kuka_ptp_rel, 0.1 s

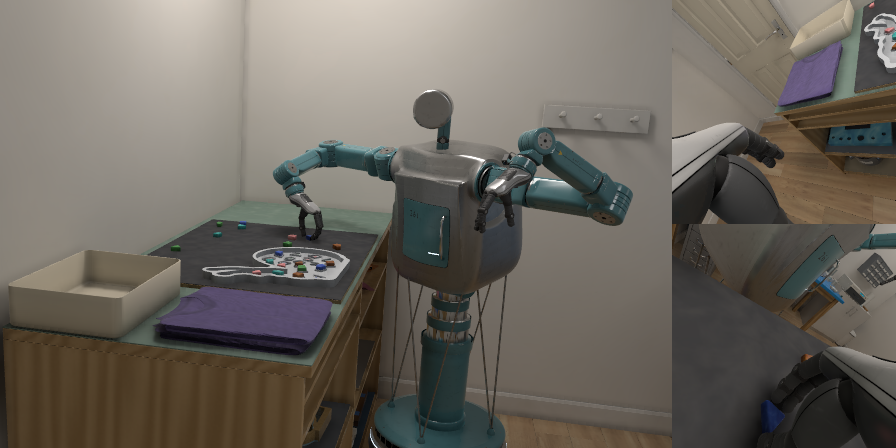R joints 80 93 -79 117 124 -75 -86, 331 -356 883, 0 0 -100, -21 98 0, 32, tips 15 23 124, 24 70 125, 7 71 125. L joints 115 104 -68 126 94 -87 23, 369 441 1080, 0 0 -100, -100 0 0, 96, tips 15 12 123, 21 -106 124, 4 -106 125. Torso joints 228. Base. Camera 1696 1480 1406, -61 -76 -21, -78 62 5

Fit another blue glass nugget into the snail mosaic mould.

R: GRIP(23.6)
R: SET_thumb({thumb_x 0.1, thumb_y 2.2, thumb_z 0.0})
R: SET_index({index_x 0.0, index_y -2.4, index_z 0.0})
R: SET_middle({middle_x 0.0, middle_y -1.9, middle_z 0.0})
